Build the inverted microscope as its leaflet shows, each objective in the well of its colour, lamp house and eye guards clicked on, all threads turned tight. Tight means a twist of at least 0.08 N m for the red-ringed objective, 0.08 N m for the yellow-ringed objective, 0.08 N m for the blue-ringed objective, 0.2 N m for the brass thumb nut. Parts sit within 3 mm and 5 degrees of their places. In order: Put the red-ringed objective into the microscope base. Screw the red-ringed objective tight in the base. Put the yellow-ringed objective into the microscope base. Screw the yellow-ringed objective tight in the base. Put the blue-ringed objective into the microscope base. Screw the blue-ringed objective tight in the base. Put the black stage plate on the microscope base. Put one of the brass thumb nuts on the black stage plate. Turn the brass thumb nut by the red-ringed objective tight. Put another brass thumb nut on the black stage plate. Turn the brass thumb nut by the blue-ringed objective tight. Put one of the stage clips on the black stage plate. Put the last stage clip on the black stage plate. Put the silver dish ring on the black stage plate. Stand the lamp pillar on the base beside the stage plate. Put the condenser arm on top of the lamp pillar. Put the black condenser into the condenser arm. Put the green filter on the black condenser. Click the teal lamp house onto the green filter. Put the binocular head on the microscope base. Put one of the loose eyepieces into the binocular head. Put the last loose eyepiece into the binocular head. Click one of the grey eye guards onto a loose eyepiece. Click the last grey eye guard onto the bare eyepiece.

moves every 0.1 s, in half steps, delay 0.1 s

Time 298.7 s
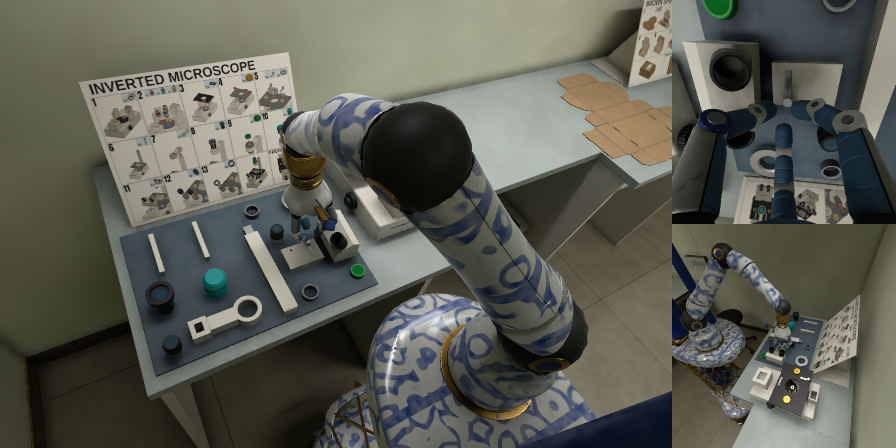C551 R513668384512599499401512504017t500483646i514508646m486508646e530558323

hold
hold
hold
R499498502492506498500
R498500504482514496500
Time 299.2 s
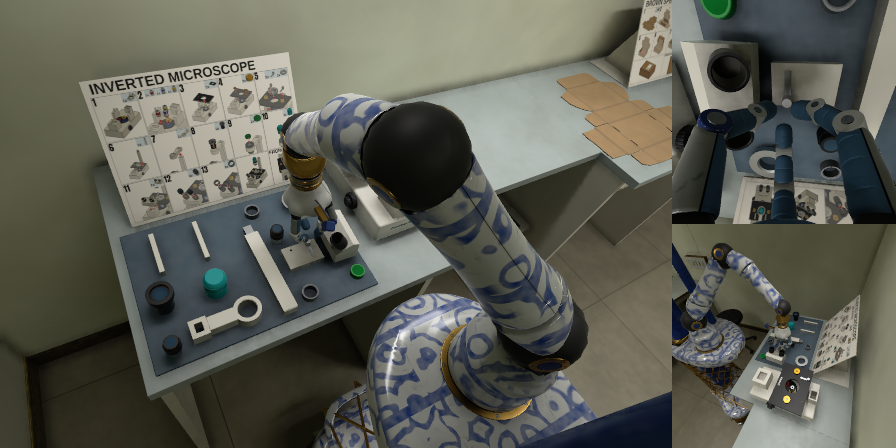C551 R513668383513599497401513506017t500483646i514508646m486508646e529559324

R498502508478518496500
R498502508478518496500
R500506504
R500514500496502500500
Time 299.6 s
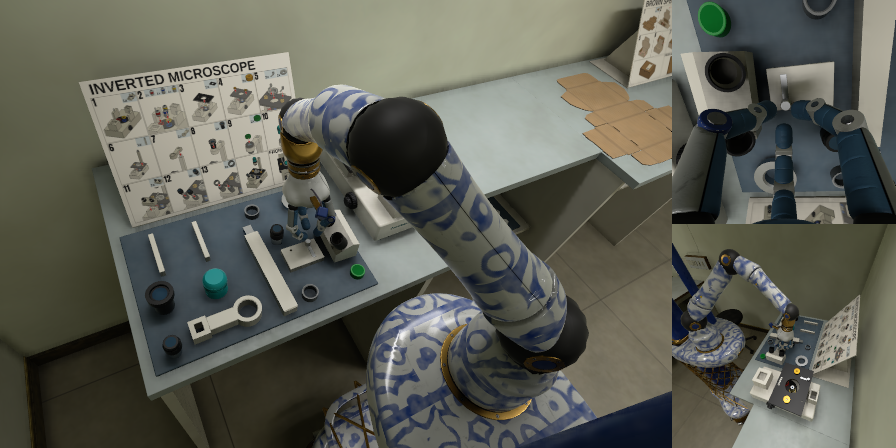C551 R513669384514597481403517515017t500483646i514508646m486508646e527564332

R501522498
R500526500
R500528500
R500528500
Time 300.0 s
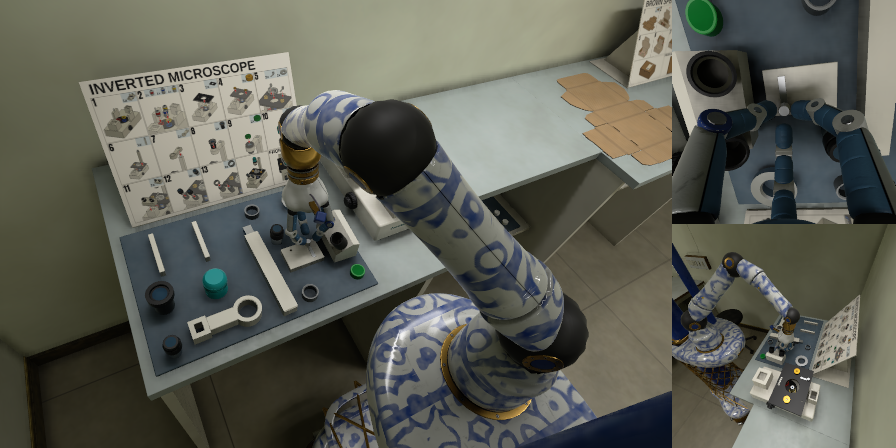C551 R513675384514597481403517515017t500483646i514508646m486508646e525566334

R500520500e489514499
R500510500e493508497
hold
R502500501
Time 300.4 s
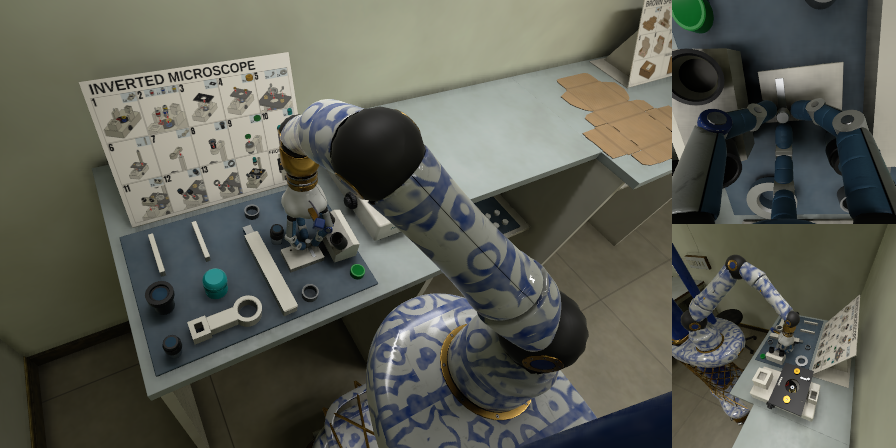C551 R513678384514597481403517515017t500483646i514508646m486508646e524568334

hold
hold
R501500498509494500500
R502500496517488502500
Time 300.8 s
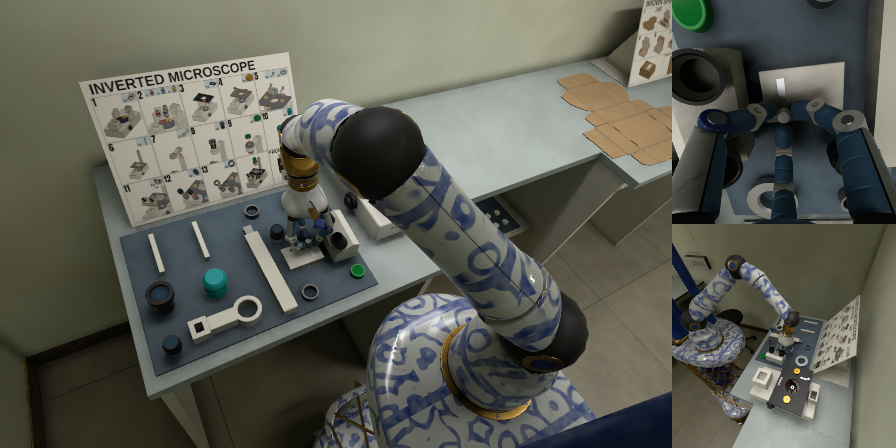C551 R513678384514598483402517514017t500483646i514508646m486508646e524568333

R501498494521486503500
R503498495519486502500
R502498496513492502500
R500500500
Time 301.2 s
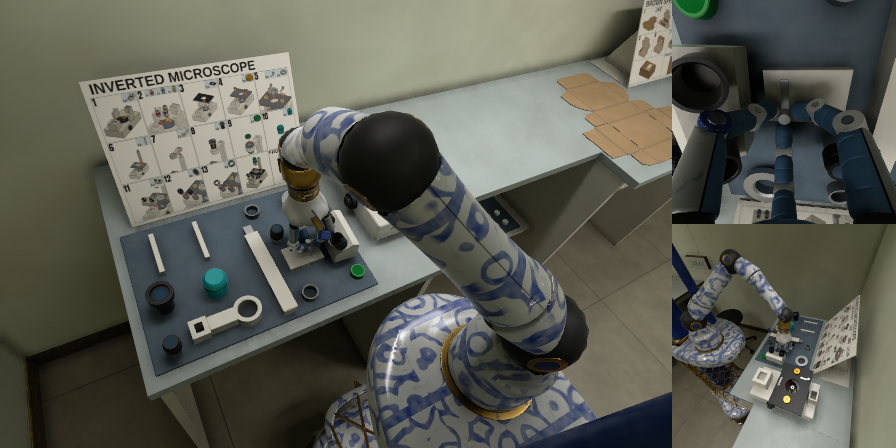C551 R513678384513599497401513507017t500483646i514508646m486508646e525564326

hold
hold
R500500500
hold
hold
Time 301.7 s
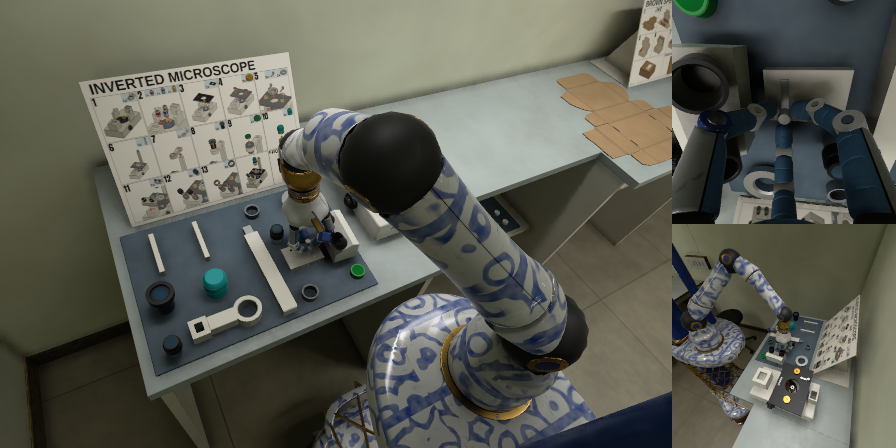C551 R513678384513599498401513507017t500483646i514508646m486508646e525564326

Ri501501500
hold
hold
hold
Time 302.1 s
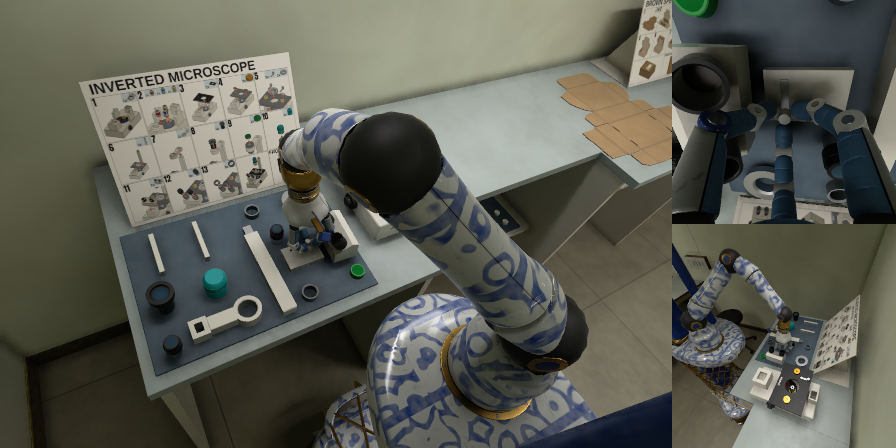C551 R513678384513599498401513507017t500483646i515508646m486508646e525564326

hold
hold
hold
hold
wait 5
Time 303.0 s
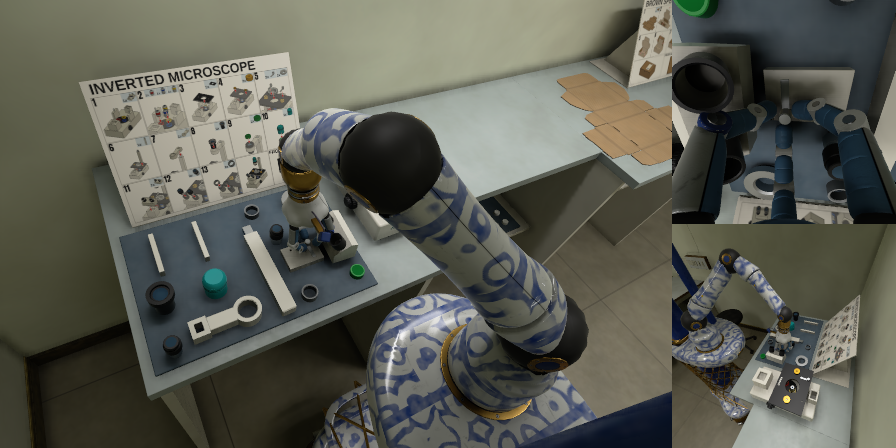C551 R513678384513599498401513507018t500483646i515509646m486508646e525564326

hold
hold
Ri500500501
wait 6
Rt500502500i497498500m502499500
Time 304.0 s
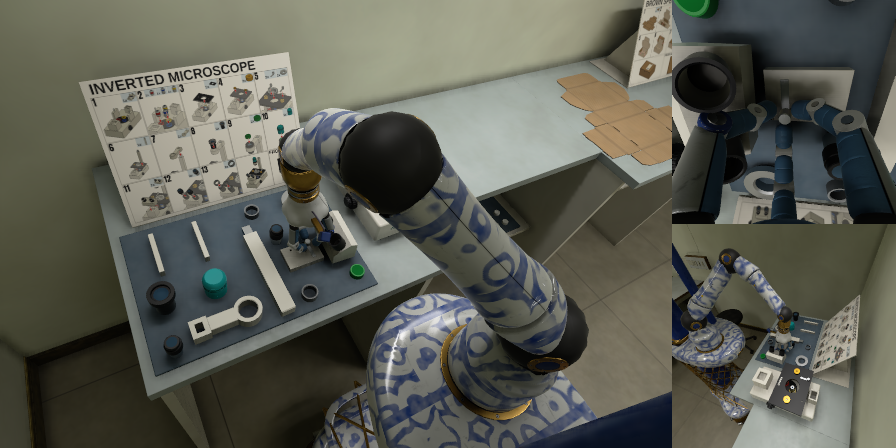C551 R513678384513599498401513507017t500483646i515508647m486508646e525564326

Rt500504500i495497500m504498500
Rt500504500
Rt500504500i495497499m504498500
Rm500500501
